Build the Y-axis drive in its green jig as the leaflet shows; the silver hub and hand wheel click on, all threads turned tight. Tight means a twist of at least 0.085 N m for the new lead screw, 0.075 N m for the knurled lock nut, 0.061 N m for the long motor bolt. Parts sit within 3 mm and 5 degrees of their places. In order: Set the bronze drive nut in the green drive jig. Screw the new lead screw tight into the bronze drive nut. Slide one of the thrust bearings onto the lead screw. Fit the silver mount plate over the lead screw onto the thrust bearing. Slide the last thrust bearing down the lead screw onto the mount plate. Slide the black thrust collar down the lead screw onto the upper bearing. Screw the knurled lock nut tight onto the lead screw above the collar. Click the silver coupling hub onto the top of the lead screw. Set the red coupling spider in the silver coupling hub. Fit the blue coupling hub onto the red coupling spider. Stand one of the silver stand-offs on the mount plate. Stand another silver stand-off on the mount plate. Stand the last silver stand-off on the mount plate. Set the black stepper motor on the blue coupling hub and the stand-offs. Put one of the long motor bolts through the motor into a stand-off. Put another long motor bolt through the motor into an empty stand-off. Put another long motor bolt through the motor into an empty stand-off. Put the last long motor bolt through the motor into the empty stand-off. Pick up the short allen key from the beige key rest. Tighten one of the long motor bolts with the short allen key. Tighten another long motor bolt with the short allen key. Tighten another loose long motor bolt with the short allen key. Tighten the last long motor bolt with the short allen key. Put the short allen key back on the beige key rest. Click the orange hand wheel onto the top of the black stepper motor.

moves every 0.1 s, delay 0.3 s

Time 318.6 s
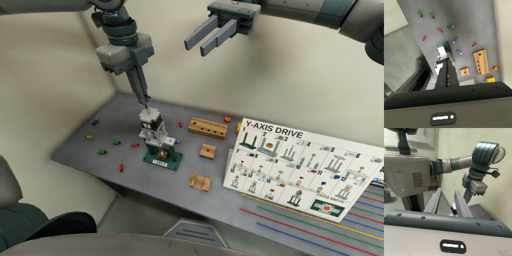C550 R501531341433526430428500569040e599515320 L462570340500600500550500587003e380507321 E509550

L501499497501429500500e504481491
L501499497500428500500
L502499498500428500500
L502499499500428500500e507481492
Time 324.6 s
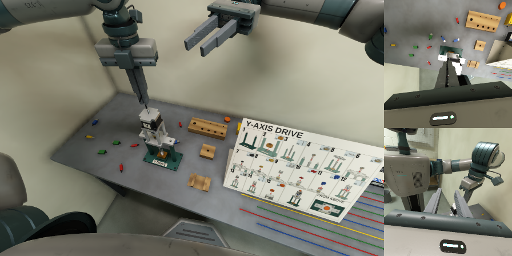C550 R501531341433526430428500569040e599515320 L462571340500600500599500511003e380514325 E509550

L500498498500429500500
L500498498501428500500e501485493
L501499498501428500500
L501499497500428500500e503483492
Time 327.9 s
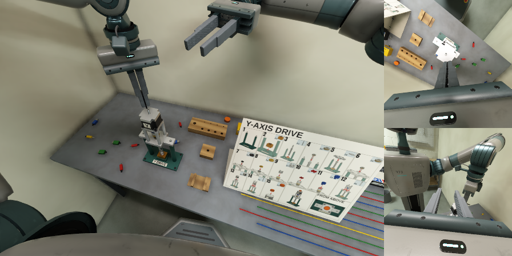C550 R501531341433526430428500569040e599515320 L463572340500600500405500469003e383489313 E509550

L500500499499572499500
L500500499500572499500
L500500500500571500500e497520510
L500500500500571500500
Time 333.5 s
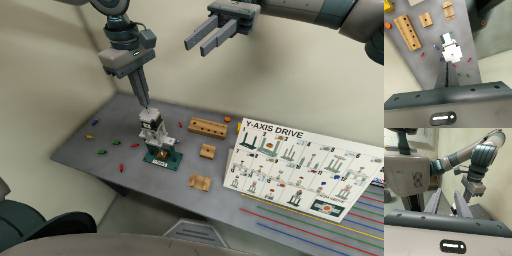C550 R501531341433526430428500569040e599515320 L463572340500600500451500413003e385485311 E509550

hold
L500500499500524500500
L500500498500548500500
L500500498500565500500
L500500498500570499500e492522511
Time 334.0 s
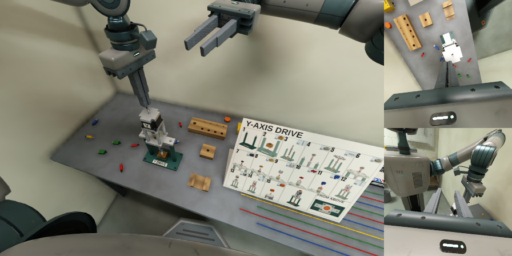C550 R501531341433526430428500569040e599515320 L463573340500600500451500413003e385485311 E509550

L500500499500571499500
L500500499500572499500
L500500499500572500500e495521511
L500500499500572500500
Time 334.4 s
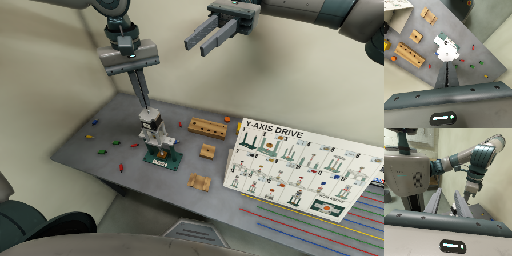C550 R501531341433526430428500569040e599515320 L463573340499600500408499460003e383492314 E509550

L500500499500572500500e497519510
L500500499500571499500
L500500500500571499500e497518508
L500500500500571500500
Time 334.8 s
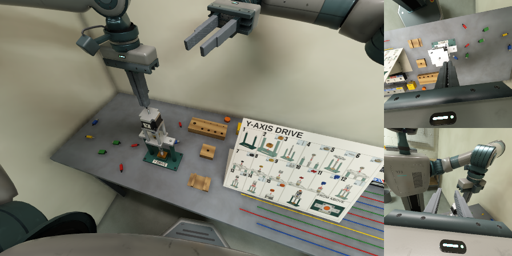C550 R501531341433526430428500569040e599515320 L462573340500600500410500543003e381498318 E509550

L500500500500572500500
L501500500500572500500e501517509
L501500500500572500500
L501500500500571500500
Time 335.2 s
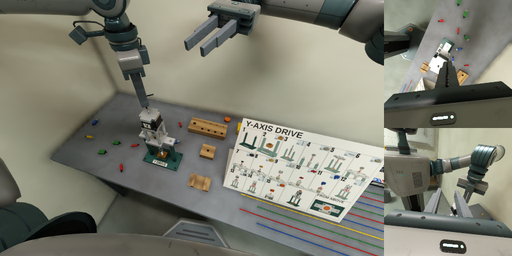C550 R501531341433526430428500569040e599515320 L462573340500600500473500596003e379504320 E509550

L501500499500571500500e502515508
L501500499500571500500
L501500499500572500500
L501500499500572500500e503515508
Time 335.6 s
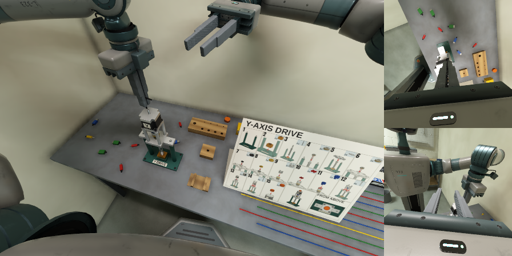C550 R501531341433526430428500569040e599515320 L462573340500600500555500583003e379510323 E509550

L501500499500572500500
L501500499500572500500
L501500498500571500500e503514507
L501500498500569501500
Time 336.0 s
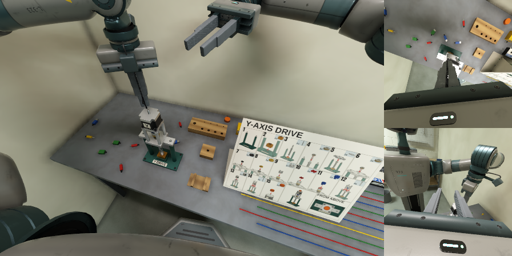C550 R501531341433526430428500569040e599515320 L462573340500600500597500523003e379515325 E509550

L501500498500556501500
L501500498500541500500
L501499499500523500500
L501498499
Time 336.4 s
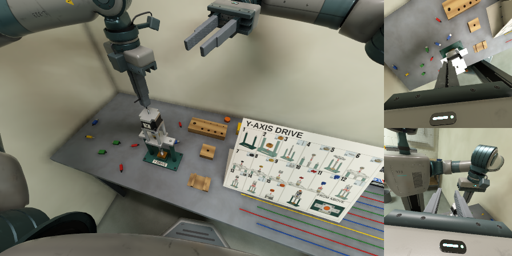C550 R501531341433526430428500569040e599515320 L463573340500600500575500434003e380520327 E509550

L501495499
L501492499501497500500
L500492499501476500500e500488496
L500495499500454500500
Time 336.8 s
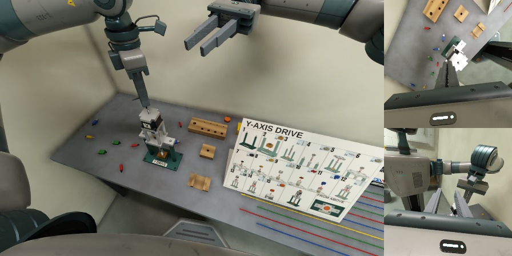C550 R501531341433526430428500569040e599515320 L463573340500600500546500411003e381522328 E509550

L500498499500437500500
L500498499500431500500e500487495
L500499499500429500500
L500499499500428500500e499486494
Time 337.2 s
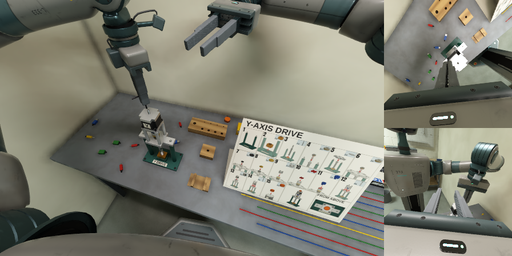C550 R501531341433526430428500569040e599515320 L463571340500600500559500419003e380519327 E509550

L500499498500428500500
L500499498500428500500e500485494
L500499498500429500500
L500499498500428500500e500485493
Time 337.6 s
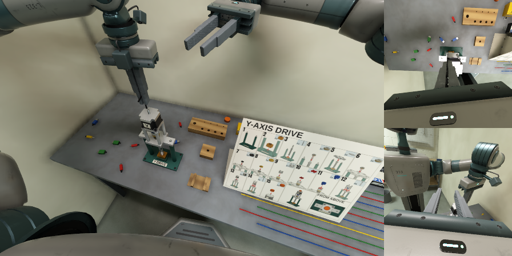C550 R501531341433526430428500569040e599515320 L462571340500600500600500498003e380515325 E509550

L500499498500428500500
L500498498500428500500e502484493
L500498498500429500500
L501499498500429500500e503483493
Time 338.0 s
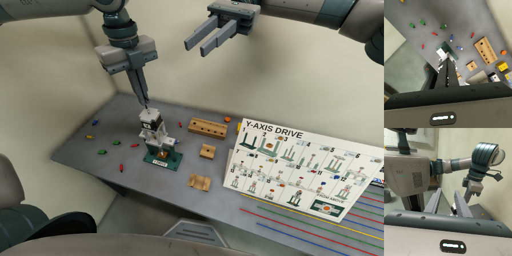C550 R501531341433526430428500569040e599515320 L462571340500600500567500574003e379510323 E509550

L501499498501429501500
L501499498501428501500
L502499498500428500500e505483493
L502499498500428500500
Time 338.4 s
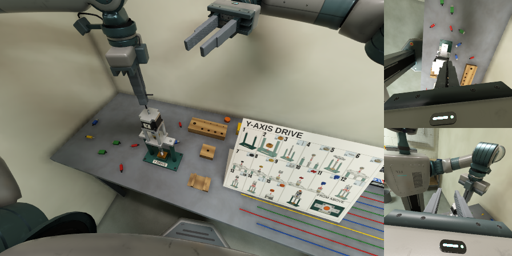C550 R501531341433526430428500569040e599515320 L462571340500600499488501599003e379504320 E509550

L502498498500428500500
L501498498501428500500e506481491
L501499499501429500500
L502499499500429500500e509479491
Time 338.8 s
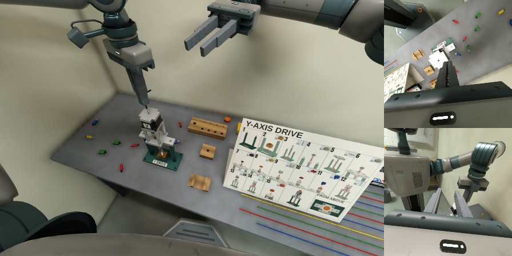C550 R501531341433526430428500569040e599515320 L462571340500600500417500555003e380498317 E509550

L502499499500429500500
L501499499500431501500
L501500499500444501500
L501501499500461500500e508488496
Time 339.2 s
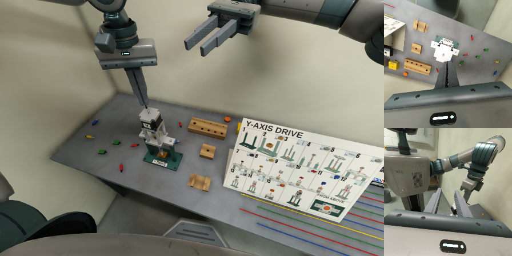C550 R501531341433526430428500569040e599515320 L462571340500600500401500484003e382491314 E509550

L501502499500478500500
L501502499
L500503498
L500503499
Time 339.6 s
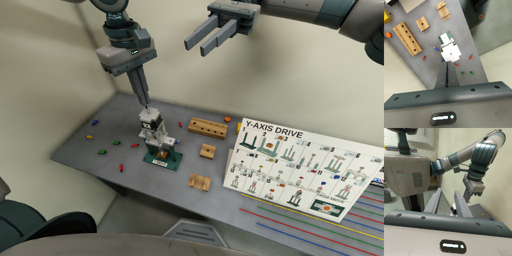C550 R501531341433526430428500569040e599515320 L463571340500600500443500418003e385485311 E509550

L500503499
hold
hold
hold
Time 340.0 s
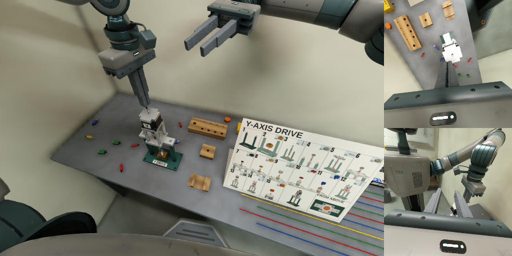C550 R501531341433526430428500569040e599515320 L463572340500600500451500413003e385484310 E509550

L501500498500524500500
L500500498500547500500
L500500498500564500500e493522512
L500500499500569499500
L500500499500571499500e493522511
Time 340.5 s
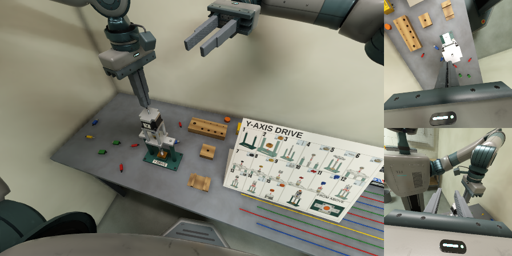C550 R501531341433526430428500569040e599515320 L463573340500600500449500414003e385485311 E509550

L500500499500571500500
L500500499500571500500
L500500499500570500500e495520510
L500500499500570499500
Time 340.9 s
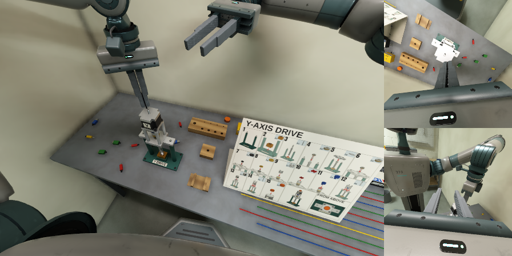C550 R501530341433526430428500569040e599515320 L463573340500600500405500469003e382492315 E509550

L500500499500570499500e496518508
L500500499500570500500
L500500500500570500500
L500500500500570500500e500519510
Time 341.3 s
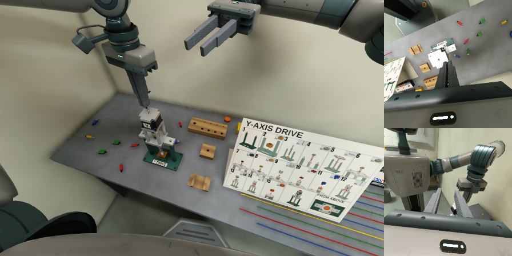C550 R501531341433526430428500569040e599515320 L462573340500600500420500560003e381499318 E509550

L501500500499571500500
L501500500500571500500e501515508
L501500500500570500500
L501500499500570500500
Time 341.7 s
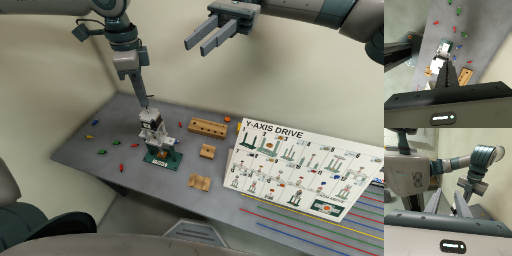C550 R501531341433526430428500569040e599515320 L462573340500600500491500600003e379505320 E509550

L501500499500570500500e501516508
L501500499500570500500
L501500499500568500500e502513507
L501500499500556500500
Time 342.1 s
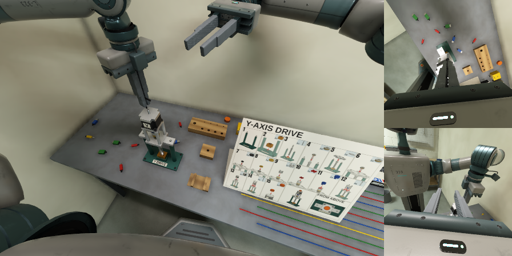C550 R501530341433526430428500569040e599514320 L462573340500600500568500573003e379510323 E509550

L501500499500540500500
L501499499500523500500
L501498499
L501495499
